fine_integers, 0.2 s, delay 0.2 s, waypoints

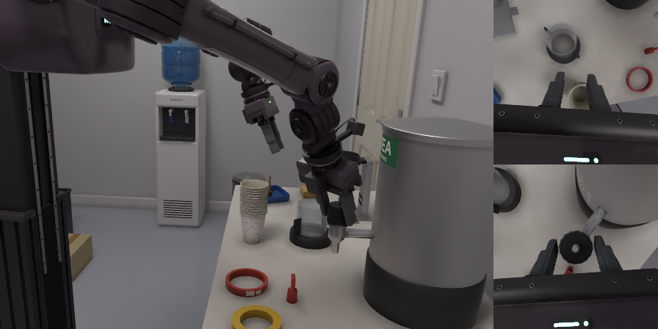R 599 -60 177, 29 30 -91, 73 -69 0, 51. L 458 168 249, 41 -7 -91, -16 -99 0, 30. Base. Camera 529 -835 475, -14 96 -26, 99 15 3
59887,-6043,17706,-26770,-11522,-5838,5051,45809,16816,24927,30230,-2485,6615,3048,0,0,0

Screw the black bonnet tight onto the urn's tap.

60051,-6033,17827,-20541,-19086,-4577,1051,45817,16812,24927,30202,-2697,6585,3048,8,-9,-1
